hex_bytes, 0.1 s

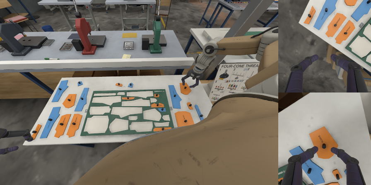R 369 558 443, 0 100 -1, 89 0 -45, 34, tips 0 -26 146, 0 25 146. L -468 420 36, 0 100 0, 78 0 63, 33, tips 0 25 146, 0 -25 147. Base. Head -28 56. Camera 604, 0 83 56, 100 0 0

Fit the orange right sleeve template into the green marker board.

7F97FC824800800800BD98008208008007E6800800800800800800800BC5800800800800800800800800800800800
